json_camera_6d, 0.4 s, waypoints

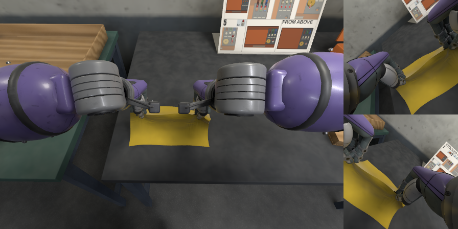R 77 -9 457, 0 57 82, -8 -82 57, 0, tips 15 33 123, 20 46 124, 4 44 124, -13 46 122. L -85 -9 456, 0 57 82, -9 82 -57, 0, tips 15 -36 124, 21 -49 125, 4 -48 124, -12 -47 122. Base. Head 0 54. Camera 440, 0 -59 -81
{"right": {"position": [0.077, -0.009, 0.457], "rotation": [-0.996, 0.068, -0.049, -0.084, -0.819, 0.567], "gripper": 0.000, "thumb": [0.015, 0.033, 0.123], "index": [0.020, 0.046, 0.124], "middle": [0.004, 0.044, 0.124], "ring": [-0.013, 0.046, 0.122]}, "left": {"position": [-0.085, -0.009, 0.456], "rotation": [0.996, 0.077, -0.051, -0.092, 0.816, -0.571], "gripper": 0.000, "thumb": [0.015, -0.036, 0.124], "index": [0.021, -0.049, 0.125], "middle": [0.004, -0.048, 0.124], "ring": [-0.012, -0.047, 0.122]}, "base": [0.000, 0.000, 0.000], "head": [0.000, 0.943]}

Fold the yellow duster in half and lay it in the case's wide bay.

{"right": {"position": [0.077, -0.042, 0.416], "rotation": [-0.996, 0.068, -0.049, -0.084, -0.818, 0.568], "gripper": 0.000, "thumb": [0.016, 0.046, 0.119], "index": [0.020, 0.037, 0.120], "middle": [0.005, 0.042, 0.123], "ring": [-0.013, 0.046, 0.122]}, "left": {"position": [-0.085, -0.043, 0.415], "rotation": [0.996, 0.077, -0.050, -0.092, 0.815, -0.572], "gripper": 0.000, "thumb": [0.017, -0.054, 0.118], "index": [0.020, -0.036, 0.120], "middle": [0.004, -0.045, 0.122], "ring": [-0.012, -0.047, 0.122]}, "base": [0.000, 0.000, 0.000], "head": [-0.001, 0.942]}
